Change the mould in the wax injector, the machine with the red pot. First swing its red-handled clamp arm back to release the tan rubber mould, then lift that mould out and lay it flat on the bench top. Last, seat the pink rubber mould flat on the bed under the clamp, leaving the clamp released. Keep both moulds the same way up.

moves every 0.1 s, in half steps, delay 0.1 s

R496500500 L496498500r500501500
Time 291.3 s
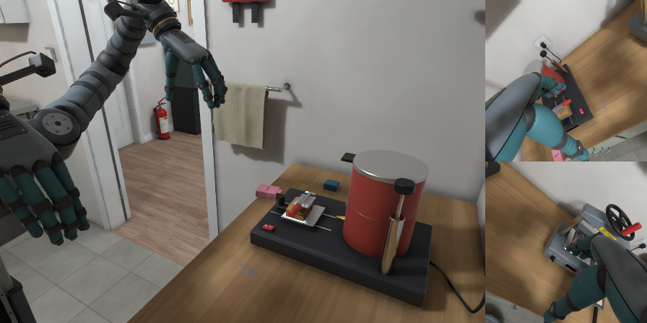C525 R430555337500600500585500448096t515488623i521606624m504606625r487607622l472604602e371499294 L467538413500600500415500552096t515512623i521394624m504394625r487393622l472396602e409527465

L504510500t500494501i500506501m500506500r500506500l500504502
L515528501t500489501i500511501m500512500r500512500l500509504
L529548502t500488501i500512501m500512500r500512500
L543566505t500487500i500512500m500512500r500512500
L552576506t500488500i500511500m500512500r500512500l501506503
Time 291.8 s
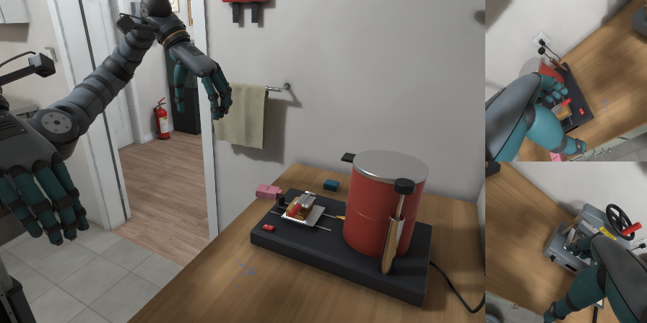C525 R430555337500600500585500448096t515488623i521606624m504606625r487607622l472604602e371499294 L474548414500600500415500552075t515498624i521408626m504407625r488407622l472404606e412533467

L555580504501500497500t500488500i500511500m500512500r500512500l501510503
L556580502509500495500t500488500i500511500m500512500r500512500l501515502
L557578497515500490500t500499500i500501500m500500499r500505500l500510501
L558578495520500486500t500490499i500505499m500502499r500504500l500507500
L562578493524500484500t499500500i500503500m500503500r500502500l500502500
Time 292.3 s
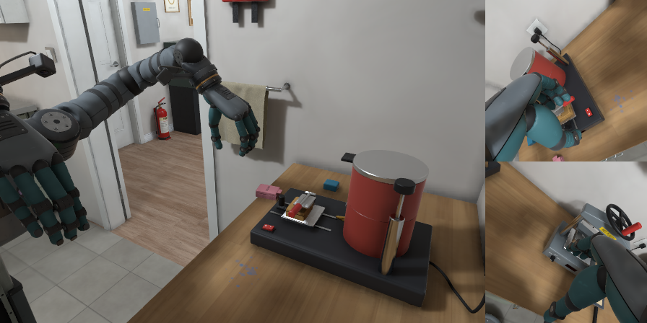C525 R430555337500600500585500448096t515488623i521606624m504606625r487607622l472604602e371499294 L491570415505599509415500552051t515486624i521420625m504418625r488421622l473420609e420539466

L564576493526500484500t500497500i500505500m500504501r500504500l500503500
L567574489527500481500t500499500i500503500m500504500
L568570487527498481500t501492499i500504499m500501499
L570568486525498482500t502480496i500510498m500505499l500501500
L565562486522500485500t500497500i500502500m500501500
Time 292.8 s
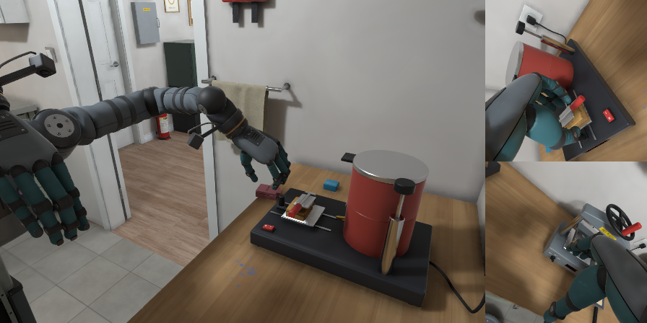C525 R430555337500600500585500448096t515488623i521606624m504606625r487607622l472604602e371499294 L511591412520592533415500552033t516475623i521429624m504424624r488425622l473423609e436556458

L557554487517500489500t499506501i500497501m500501501
L545538489513500490500t499511502
L530524495508500493500
L516512498
L504504499501498497500
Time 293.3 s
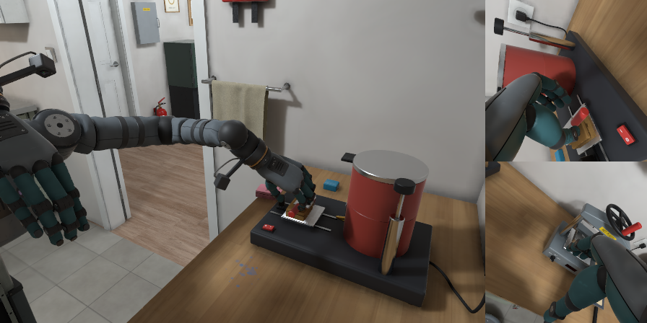C525 R430555337500600500585500448096t515488623i521606624m504606625r487607622l472604602e370499294 L522600410526587542415500552040t515480624i521426625m504425625r488425622l473423609e443568450

hold
hold
hold
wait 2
L494498500
hold
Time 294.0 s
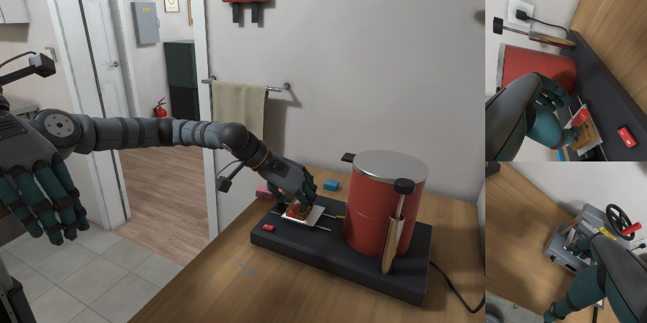C525 R430555337500600500585500448096t515488623i521606624m504606625r487607622l472604602e371499294 L522600410526587543414500552040t515480624i521426625m504425625r488425622l473423609e443568450

hold
L496500501t500499500i500501500m500501500r500501500
L500512506t500495500i500505500m500505500r500505500l500505500
L505526513r500505500
L506534517t500497500i500501500m500501500l500505500
L506532517500502500500t501487497i500506499m500503499l500502500
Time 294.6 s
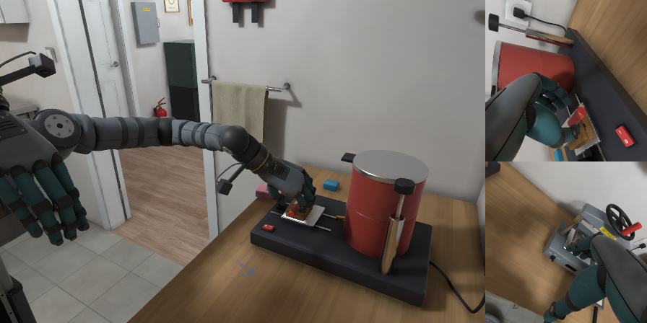C525 R430555337500600500585500448096t515488623i521606624m504606625r487607622l472604602e371499294 L523605412526587543414500552031t515476624i521430625m504430625r488430622l473427609e442569450

L503524514t500498500i500502500m500501500
L501514508t501491498i500506499m500504499
L499506503t499506501i500498500m500500501
hold
Li500497501
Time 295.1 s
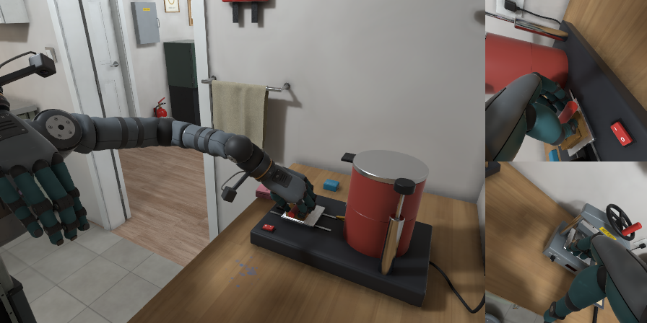C525 R430555337500600500585500448096t515488623i521606624m504606625r487607622l472604602e371499294 L525610415526587543415500552023t515471623i521433625m504432625r488430622l472429609e441569451

hold
Lt500499500i500501500m500504499r500503500l500503500
Lt500496501i500506500m500506500r500505500l500505500
Lm500506500r500505500l500505500
Lt500496500i500505500m500505500r500505500l500505500
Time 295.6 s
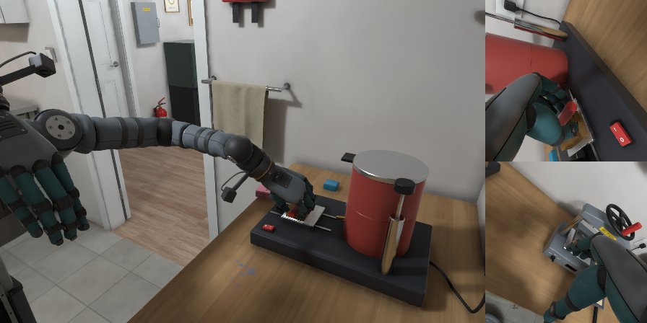C525 R430555337500600500585500448096t515488623i521606624m504606625r487607622l472604602e371499294 L525610415526587542415500552022t515472625i521436626m504435626r488435622l472433609e441569451

Lt500495500i500506500m500500499r500505500l500505500
Lt500495500i500506500r500505500l500505500
Lt500495500i500506500r500505500l500505500
Lt500495500i500501499r500505500l500505500
Lt500495500i500500499r500505500l500505500
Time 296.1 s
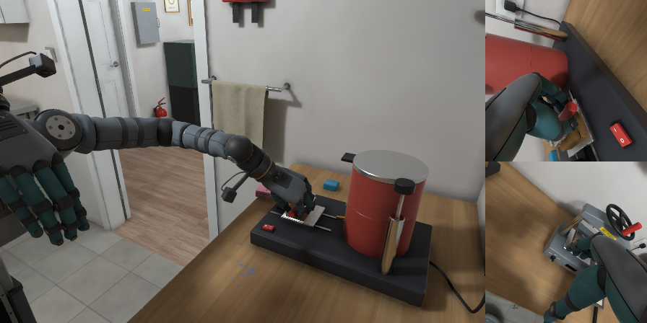C525 R430555337500600500585500448096t515488623i521606624m504606625r487607622l472604602e371499294 L525610415526587542415500552013t515466625i521440626m504435625r488442622l472441609e441569451

Lt500497499i500505499r500502500l500502500
Lt501493497i499509498m500502499r500503499
Lt501489495i499512497m500503499r500504498
L496496501t501488496i499510497
L497482503t501487496i500510497
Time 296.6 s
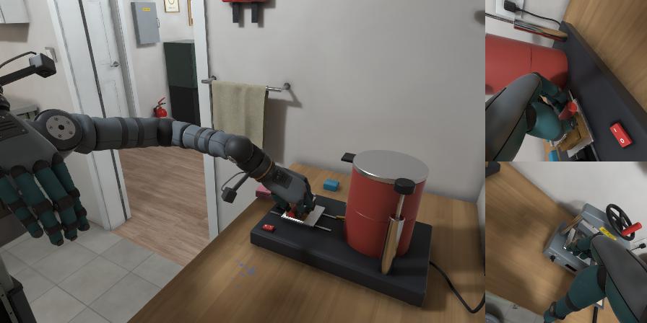C525 R430555337500600500585500448096t515488623i521606624m504606625r487607622l472604602e370499294 L525610415526587542415500553010t515465624i521442626m504437624r487443622l472443609e441569451

R496498500 L498464507t501486496r501503499
L503446514
L511434522m500503499
L517430532t500489496
L525432542
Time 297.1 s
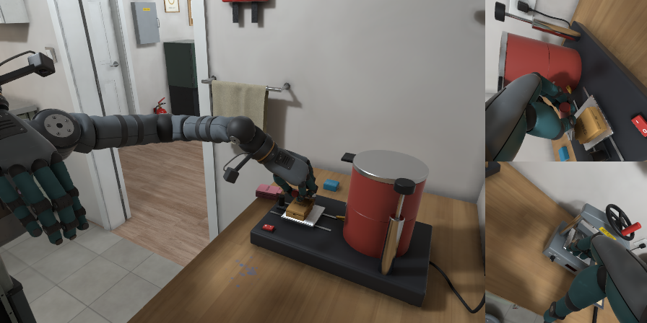C525 R430555337500600500585500448096t515488623i521606624m504606625r487607622l472604602e371499294 L527596420526587542415500552006t516462624i522445625m504436625r488446621l472443609e442566451

L530442550t500489496m500506498l500501500
L531452552i499502499
L530464550t499492497i499503498
L527474547i499504499
L522482541m501505498
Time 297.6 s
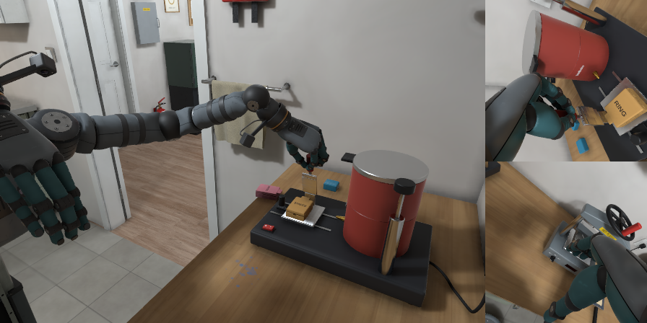C525 R430555337500600500585500448096t515488623i521606624m504606625r487607622l472604602e371499294 L537585434526587542415500552002t516459623i521449624m503436625r488446621l472444609e446564448

L516488535m501506498r500501500
L510492526i500504498r500502499
L505496518t498493498i500505498r500504498
L499496509
hold
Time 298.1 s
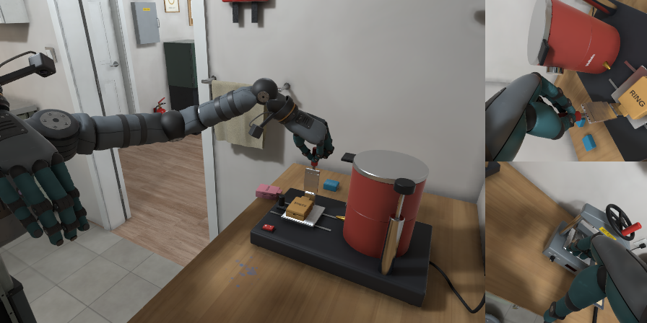C525 R430555337500600500585500448096t515488623i521606624m504606625r487607622l472604602e370499294 L540584439526587542415500553001t517460623i521449624m504438625r487445622l472444609e447563446

Lt497492497l500501500
hold
Lt497494498i499503499m500503499r501503499
L498498505t499498500i500501500m500501500r500501500
Lt500501500i500499500m500499500r500499500l500499500
Lt500501500i500499500m500499500r500499500l500497500
Lt499502500i500498500m500498500r500498500l500496500
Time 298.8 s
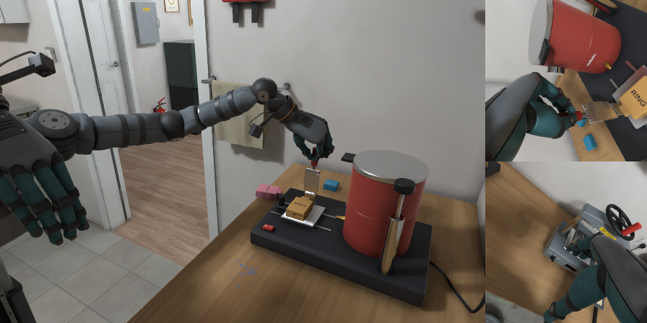C525 R430555337500600500585500448096t515488623i521606624m504606625r487607622l472604602e371499295 L540583439526587542415500553004t518461623i521447625m504437625r487444622l472444609e448563446

L495500504t498503500i500498500m500498500r500497500l500496500
L494502500t498508500i500492500m500494500r500492500l500493500
L487502488t497516500i500483500m500489500r500486500l500487500
L478504470t497521500i500476499m500485500r500483500l500483500
L466508451491500505500t498520501i499477500m500484501r501487500l500485500
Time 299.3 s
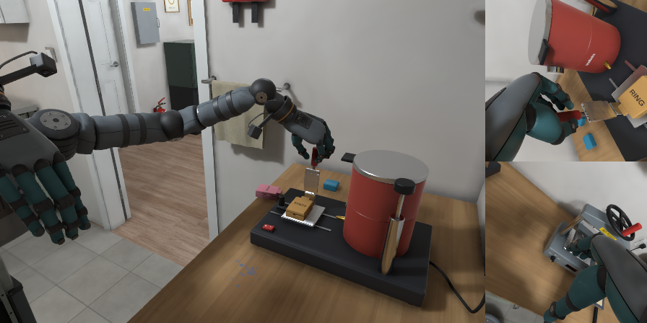C525 R431555338500600500585500448096t515488623i521606624m504606625r487607622l472604602e371499294 L538584437526587542415500552033t516476624i521430625m504425625r487430622l472429610e446564447

L459516443481500512500t499518500i500482500m500482500r501486500l500481499
L462534452474500516500t500515501i500487501m500484500r500485500l501486499
R498500501 L473554468472500517500m500491499r500486500
L484564487472500517500m500498500
L489562500476500516500t500501500m500503500l500498499
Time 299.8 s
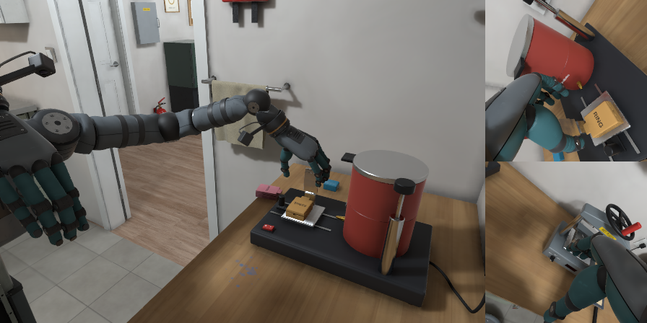C525 R430555337500600500585500448096t515488623i521606624m504606625r487607622l472604602e371499294 L531596426513597522415500552075t515498625i521409626m504406625r488409622l473409609e444566449

L493548503485500510500l500498499
L494530500491500505500
L496514500l500498500
hold
hold
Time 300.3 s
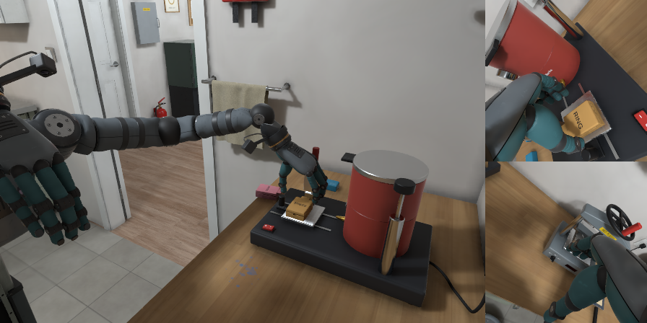C525 R430555337500600500585500448096t515488623i521606624m504606625r487607622l472604602e371499294 L530604426508599514415500553073t515497625i521409626m504408625r488408622l472406608e443568449

hold
R496500500 L497518503t500497500i500504500m500505500r500504500l500508502
L498536505
L498544505i500504500m500505500r500504500l500506501
L500542504t500497500i500504500m500505500r500504500
L499532503i500504500r500504500
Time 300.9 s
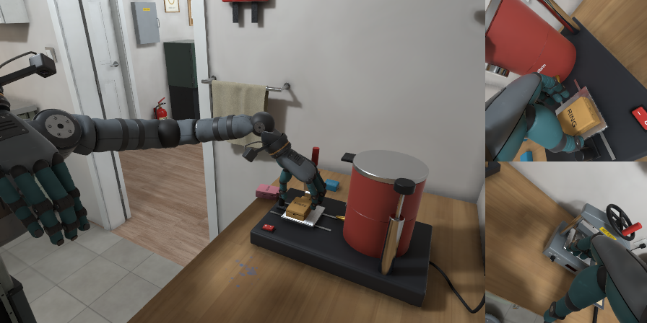C525 R430555337500600500585500448096t515488623i521606624m504606625r487607622l472604602e371499294 L530612427508599514415500552066t515495625i521413626m504414625r488412622l472414609e443571449

L496520501t500497500e501502497
L496508501t500497500
L496500501t500501500
Lt500497500i500503500m500501500
Lt500499500i500500499m499500500
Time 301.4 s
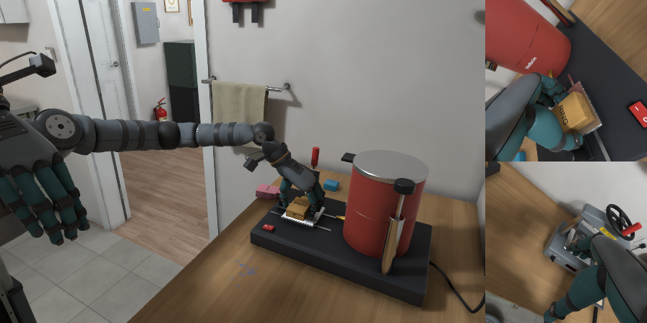C525 R430555337500600500585500448096t515488623i521606624m504606625r487607622l472604602e371499294 L531616428508599514415500552057t515490625i521418625m504417625r488416622l472414609e443571449

Lt500498500i500501500m500501500r500504500l500504500
Li500502500m500502500r500502500l500502500
Lt500496499i500505500m500505500r500505500l500505500
Li500505500m500505500r500505500l500505500
Lt500496500i500505500m500505500r500505500
Lt500495500i499500500m500505500r500505500l500505500
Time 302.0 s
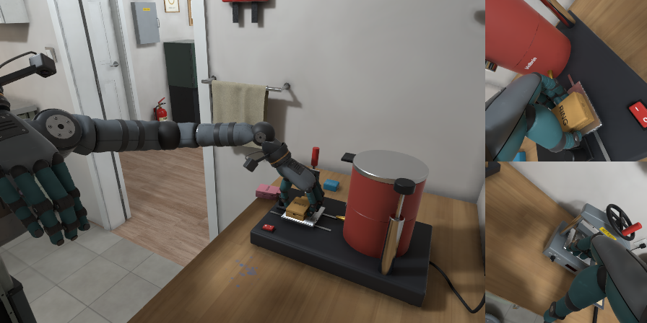C525 R430555337500600500585500448096t515488623i521606624m504606625r487607622l472604602e371499294 L531616428508599514415500552049t515487624i521423625m504422625r488422622l472422609e443571449

Li500499500m500505500r500505500l500505500
Lt500497500i500502500m500501500r500505500
Lt501490499i500506499m500502499r500502499
Lt501483498i500509499m500503499r500503499
L495496498t501482497i500508499m500504499
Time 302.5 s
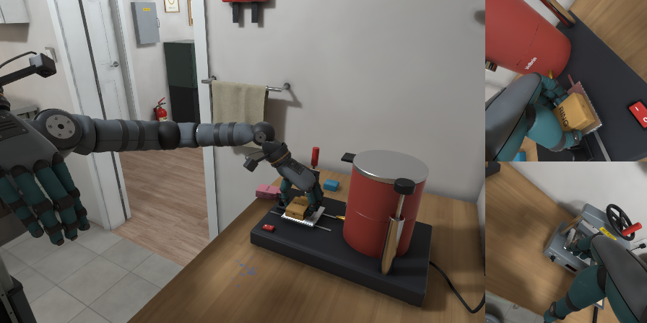C525 R430555337500600500585500448096t515488623i521606624m504606625r487607622l472604602e371499294 L531616428508599514415500553046t515485624i521424625m504424625r488425622l472426609e443571449

L494486496t501481497i500510499m500506499r500502500l500501500
L493474494t500482497l500502500
L489460489r500503499
L485454482
L484464481
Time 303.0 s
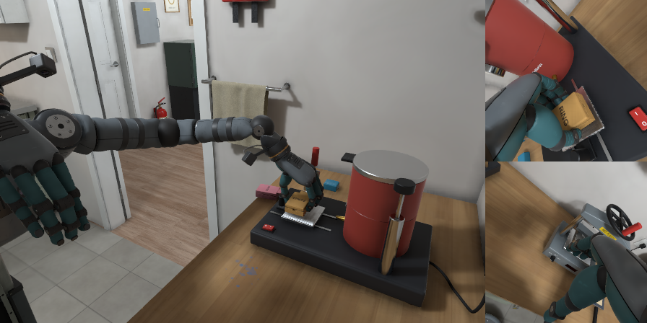C525 R430555337500600500585500448096t515488623i521606624m504606625r487607622l472604602e371499294 L529608425508599514415500552045t516484624i521424626m504425626r487425621l472428609e442568450

L485478482
L490488491
hold
hold
hold
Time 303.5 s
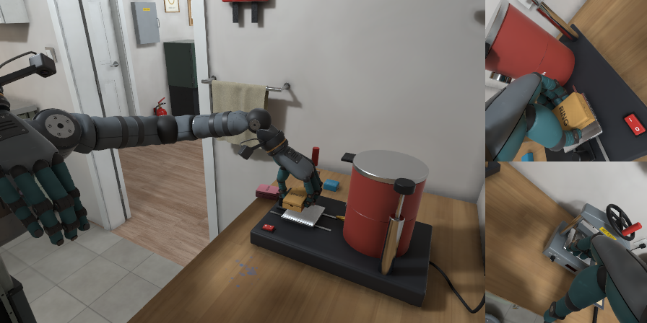C525 R430555337500600500585500448096t515488623i521606624m504606625r487607622l472604602e371499294 L528606423508599514415500552045t516484624i521424626m504425626r487425621l472428609e442567451

L478500487499496498500
L456504476499490498500t498482497r501502500
L433508466500482500500
L418512455500474500500
L410518449498470501500
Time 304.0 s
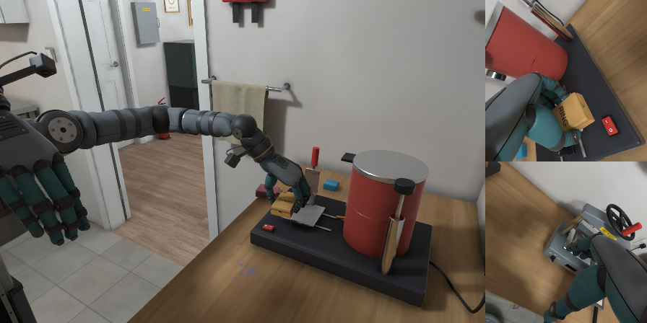C525 R430555338500600500585500448096t515488623i521606624m504606625r487607622l472604602e371499294 L515608416507599515409500541045t514484624i521425626m504424626r488424622l472428609e435559458

L406522446498466501500
L409528447499466503500
L415534452499466503500
L421540458498470501500
L432542462500478500500
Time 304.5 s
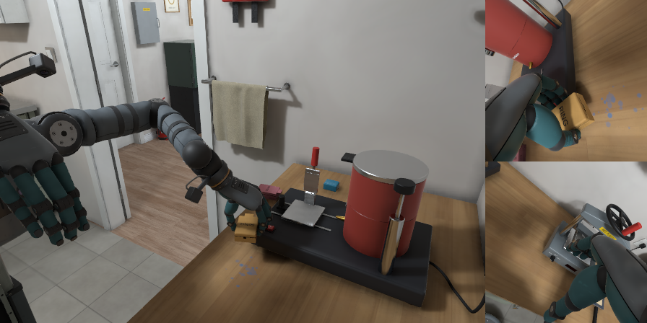C525 R430555337500600500585500448096t515488623i521606624m504606625r487607622l472604602e371499294 L492617402502599516401501512045t514484624i521425626m504424626r488424622l472428609e435562458

L446546472500486500500
L460548481
L474546493501498502500t501482497m501506498
L485538499
L492528501
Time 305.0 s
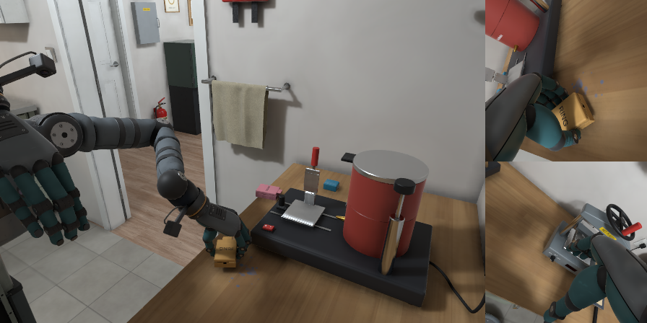C525 R430555337500600500585500448096t515488623i521606624m504606625r487607622l472604602e371499294 L483629398501599516400500505045t515484624i521425626m504424625r488424622l472428609e435572455

L496520501
hold
L497500499
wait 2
Lt500491499i500505499m500503499r500501500
Lt500499500i500500501m500501500r500500501
Lt500501500i500499500m500499500r500499500l500499500
Lt500501500i500498500m500498500r500498500l500498500
Lt500502500i500498500m500497500r500497499l500497500
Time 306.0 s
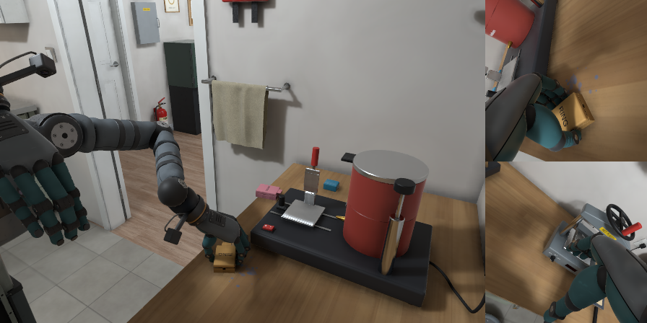C525 R430555337500600500585500448096t515488623i521606624m504606625r487607622l472604602e371499294 L482632398501599516400500505049t515487624i521423626m504423625r488422622l472427609e435573455

L498498501t500502500i500497500m500497500r500497500l500496500
L498496501t500507500i500492500m500492500r500492500l500487500
L497490499t500511500i500487500m500488500r500487500l501484499
L496474495t500510500i500488500m500488500r500488500l501486498
L496454495
L500432500
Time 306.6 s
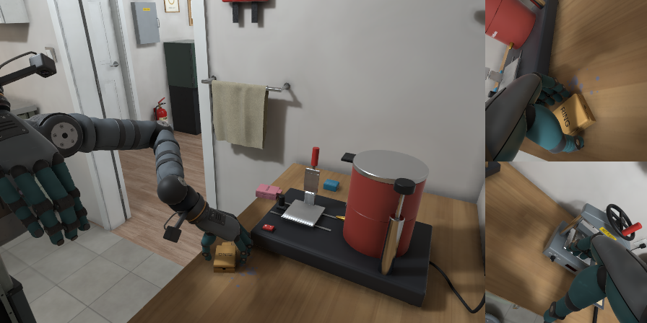C525 R430555337500600500585500448096t515488623i521606624m504606625r487607622l472604602e371499294 L482628398501599516400500505074t514498625i521409626m504409626r488408622l473409608e435572455

L507418512
L516436547500498500500
L527462580500494500500e470354533
L532482595500482500500e471370513
L534492598500470500500e474420506
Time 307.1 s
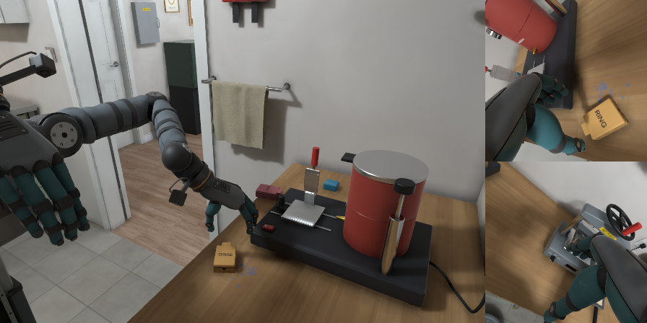C525 R430555338500600500585500448096t515488623i521606624m504606625r487607622l472604602e371499294 L487613410500599516400500501077t514499624i521407626m504407625r488407622l473408608e431543461

L531498591500466500500
L530500583499464498500
L527500580500464500500
L525498576502464499500
L524498572502464499500
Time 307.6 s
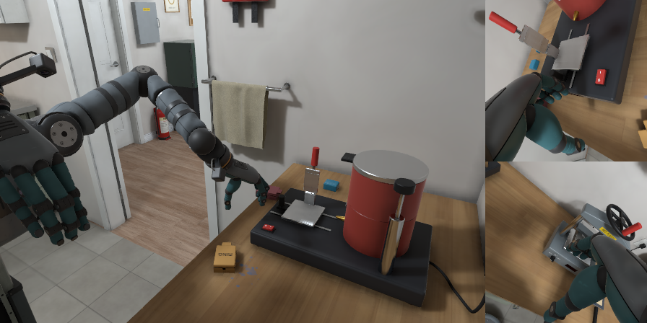C525 R430555337500600500585500448096t515488623i521606624m504606625r487607622l472604602e371499294 L496613434495599514405500469077t514499624i521407626m504407625r488407622l473408608e428537461

L520500569502464499500
L520498569502464499500
L523498570502464499500
L524498572500464500500
L524498574500464500500
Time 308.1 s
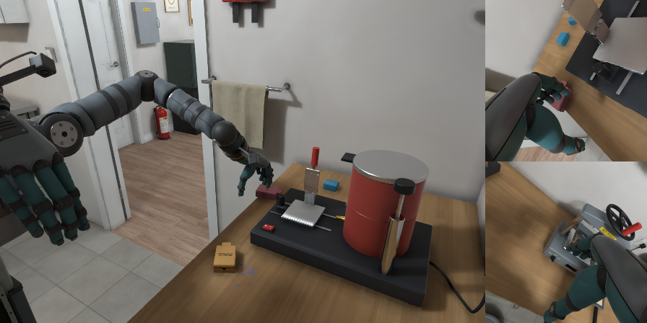C525 R430555337500600500585500448096t515488623i521606624m504606625r487607622l472604602e371499294 L503613454490599512422500438077t514499624i521407626m504407625r488407622l473408608e431543461

L526498578501464497500
L527502580501464497500
L526510578502468499500
L522522567502474499500
L513530538502482499500
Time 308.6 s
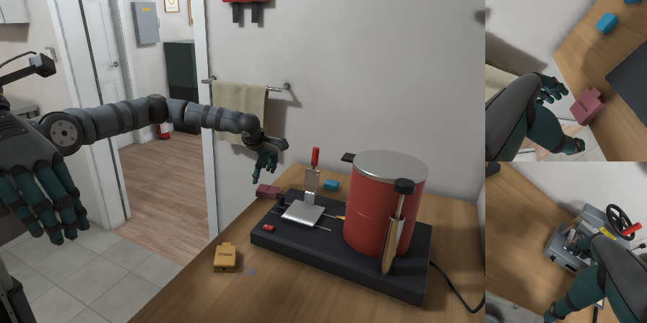C525 R430555338500600500585500448096t515488623i521606624m504606625r487607622l472604602e371499294 L511615475487599508446499416077t514499624i521407626m504407625r488407622l473408608e437563457

L504528511502488499500
L500516500
hold
R496498500
L497496499502500499500
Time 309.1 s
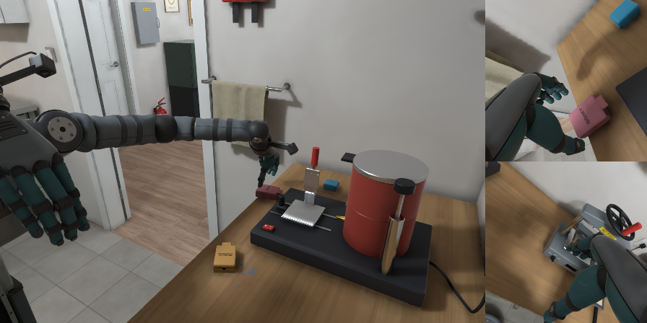C525 R430555337500600500585500448096t515488623i521606624m504606625r487607622l472604602e370499294 L513620478486599507453499412077t514499624i521407626m504407625r488407622l473408608e439567454

hold
L496498500
hold
hold
hold
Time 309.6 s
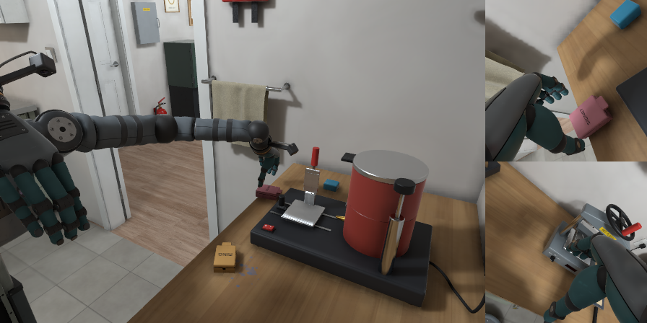C525 R430555337500600500585500448096t515488623i521606624m504606625r487607622l472604602e371499294 L513620479486599508453500412077t514499624i521407626m504407625r488407622l473408608e439568453

hold
L499518496t501496500i500503500m500505500r500504500l500504501
L500536496500502500500
L502544493t500496500m500505500
L500542496t500496500i500503500m500503500r499503500
L499532496
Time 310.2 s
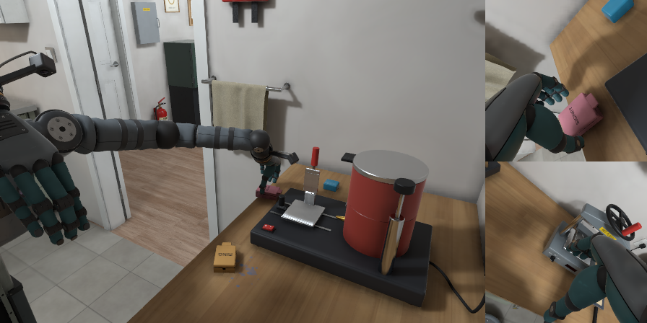C525 R430555337500600500585500448096t515488623i521606624m504606625r487607622l472604602e371499294 L514629478486599508452500412068t515495624i521411626m504413626r488411622l473411609e441572450

L497520497i500503500
Lt500498500i500499500m500501500
Lt500492500i500502500m500502500
L496498500t500499500i500498500m499500500
Lt500502500i500501500m500499500l500501501
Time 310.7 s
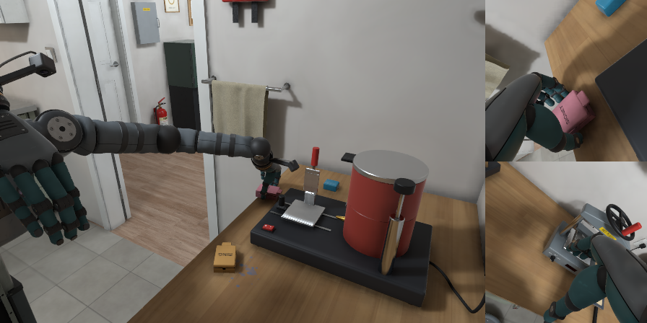C525 R430555337500600500585500448096t515488623i521606624m504606625r487607622l472604602e371499294 L514632478486599508452500412059t515488625i521413626m504415626r487413622l473411609e441574449

Lt500499500m500503500r500502500l500504501
Lt500496500i500502500m500505500r500504500l500506500
Lt500496500i500503500m500505500r500504500l500504500
Lt500496500m500505500r500505500l499503500
Lt500496500i500503500m500505500r500505500l500504500
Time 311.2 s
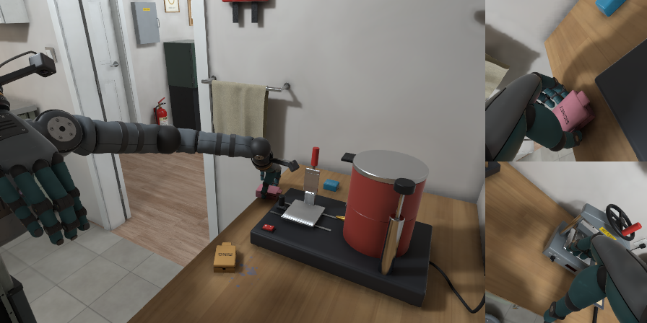C525 R430555337500600500585500448096t515488623i521606624m504606625r487607622l472604602e371499294 L514632478486599508452500412054t515487625i521415626m504420626r487417622l473417609e441574449

Li500503500m500505500r500505500l500504500
Lt500501500i500503500m500506500r500505500l500504500
Li500503500m500501500r500506500l500504500
Li500504500r500506500l500504500
Li500505500r500506500l500504500
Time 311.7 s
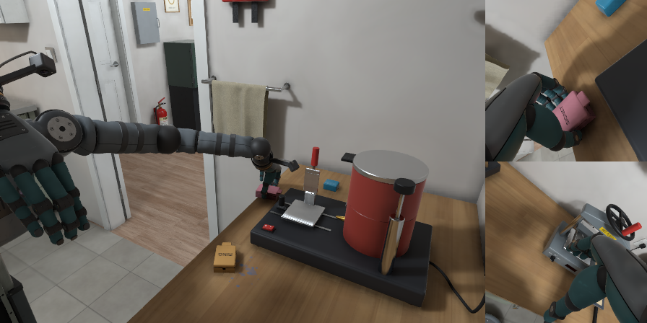C525 R430555337500600500585500448096t515488623i521606624m504606625r487607622l472604602e371499294 L514632478486599508452500412050t515487625i521420626m504424626r487426622l473424609e441574449

Li500506500r500501499l500504500
Li500506500l500504500
Lt500498500i500502500m500501500r501501499l500501500
Lt500490499i500504499m500503499r501501500
Lt501483498i499507498m500505499
Lt501480497i499509498m500505499r500502500
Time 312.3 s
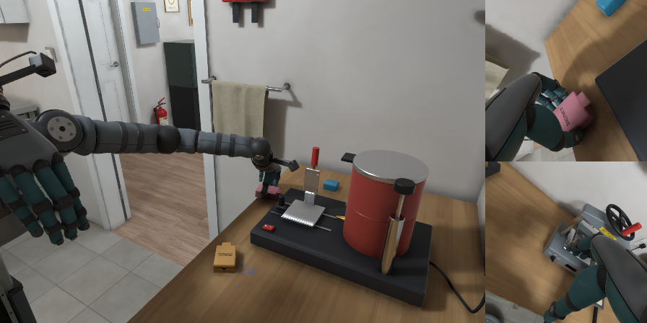C525 R430555337500600500585500448096t515488623i521606624m504606625r487607622l472604602e371499294 L514632478486599508452500412046t515486624i521424626m504425625r488427621l472428609e441574449

L496496500t501482497i499510498
L494482500t501481497i500512498m500506499l500502500
L492464501r500503499
L490446502t500482497
L489436504
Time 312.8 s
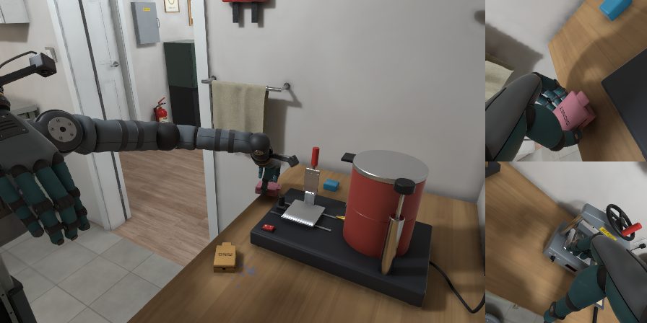C525 R430555337500600500585500448096t515488623i521606624m504606625r487607622l472604602e371499294 L514625478486599508452500412045t516485624i521424625m504426625r487428621l472429609e440570452

L488444502
L490458502
L494478500
hold
hold
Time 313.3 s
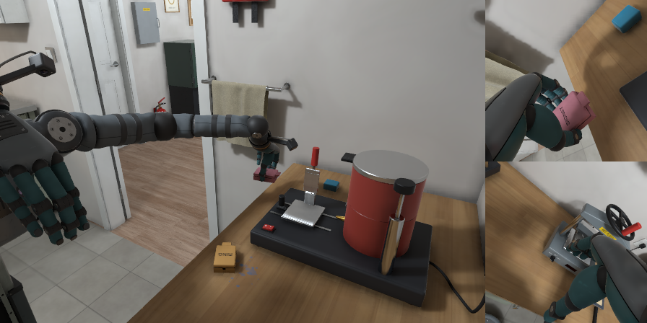C525 R430555337500600500585500448096t515488623i521606624m504606625r487607622l472604602e371499294 L513616479486599508452500412045t516485624i521424625m504426625r487428621l472430609e439566454

hold
L493492488500508500500
L492488475500516500500
L491484465499524498500
L488482458499530498500
L487482456500534500500
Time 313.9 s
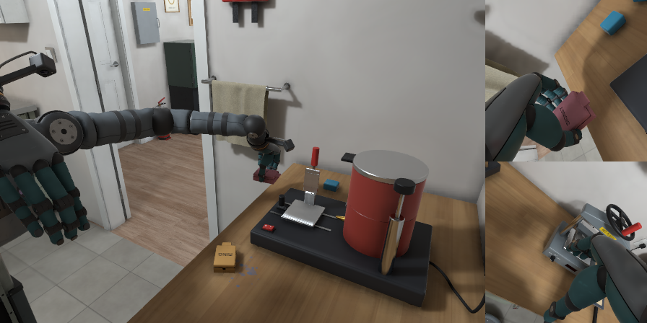C525 R430555337500600500585500448096t515488623i521606624m504606625r487607622l472604602e371499294 L512614473488599510440500420045t516485624i521424625m504426625r487428621l472430609e435558459

L488482458500536500500
L489484459498536501500
L489484461498536501500
L491484465500534500500
L490484468500534500500
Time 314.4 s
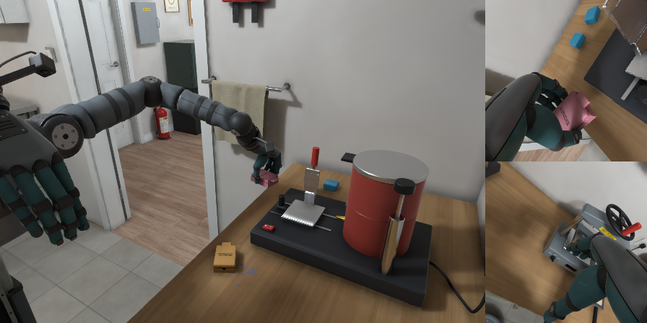C525 R430555337500600500585500448096t515488623i521606624m504606625r487607622l472604602e371499294 L510610462491599514416500445045t516485624i521424625m504426625r487428621l472430609e431540460

L490486468498536501500
L490486468497536499500t499481497i500511498r500502500
L491486467499536498500
L491486467500534500500
L493486466500534500500
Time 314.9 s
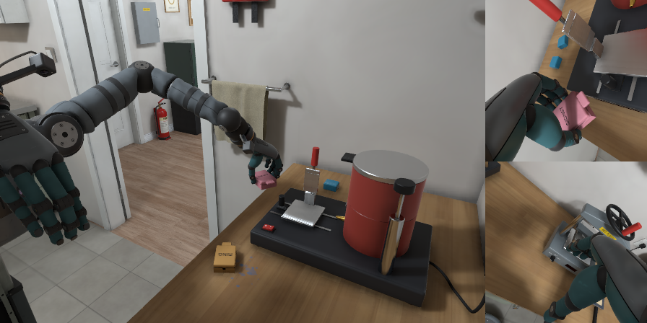C525 R430555337500600500585500448096t515488623i521606624m504606625r487607622l472604602e371499294 L509607453497599515403500476045t515485624i521424625m504426626r487427621l472430609e427533460

L496486467500536500500
L498486467500536500500
L500486466500536500500
L502488467500536500500
L506488466499534498500
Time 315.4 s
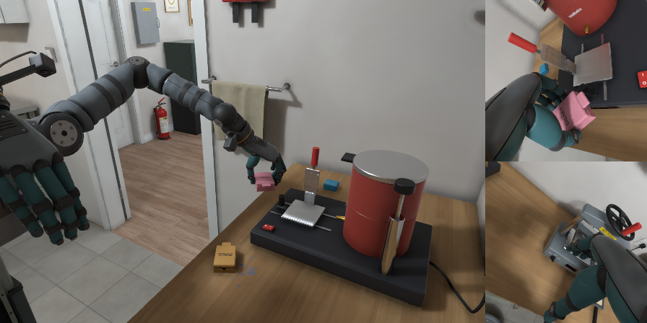C525 R430555337500600500585500448096t515488623i521606624m504606625r487607622l472604602e371499294 L509604444502599516401500510045t515485624i521424625m504426626r487427622l472430609e425532461

L510488466499534498500
L516490468500536500500
L521492471500536500500
L527494470500536500500
L535494474500536500500
